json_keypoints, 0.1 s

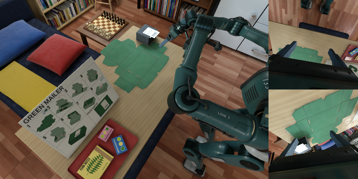R 624 -160 973, 46 22 -86, 3 96 26, 110. L 415 32 1094, 0 0 -100, 0 100 0, 110. Base. Camera 322 618 1704, 30 -44 -85, -82 -57 0
{"right": {"points": [568.6, -186.7, 1076.2, 621.8, -222.7, 955.8, 625.6, -97.4, 990.3]}, "left": {"points": [415.2, 32.2, 1214.2, 415.3, 97.1, 1094.2, 415.2, -32.9, 1094.2]}, "base": [0.0, 0.0, 0.000]}

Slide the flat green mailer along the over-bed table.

{"right": {"points": [572.2, -187.0, 1071.3, 625.3, -222.7, 950.7, 629.3, -97.5, 985.5]}, "left": {"points": [423.1, 34.1, 1209.1, 417.5, 98.8, 1089.1, 428.8, -30.7, 1089.2]}}
